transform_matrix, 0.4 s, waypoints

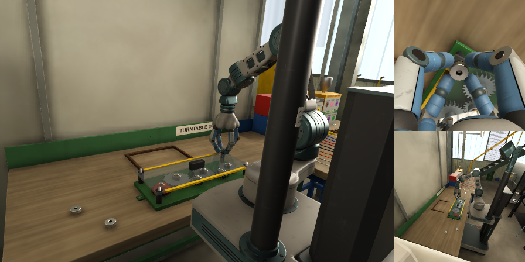R 418 -153 76, 0 0 -100, -97 23 0, 29, tips 0 -24 158, 24 0 158, 0 24 157, -24 0 158. Base. Camera -290 505 443, 77 -56 -30, -57 -82 6
matrix: -0.225 -0.974 0.000 0.418 -0.974 0.225 -0.003 -0.153 0.003 -0.001 -1.000 0.076; gripper: 0.029; thumb: 0.000 -0.024 0.158; index: 0.024 0.000 0.158; middle: 0.000 0.024 0.157; ring: -0.024 0.000 0.158
base: 0.000 0.000 0.000

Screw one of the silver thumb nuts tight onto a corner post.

matrix: -0.676 -0.736 -0.001 0.418 -0.736 0.676 -0.003 -0.153 0.002 -0.001 -1.000 0.077; gripper: 0.009; thumb: 0.000 -0.018 0.158; index: 0.017 0.000 0.156; middle: 0.000 0.017 0.156; ring: -0.017 0.000 0.156
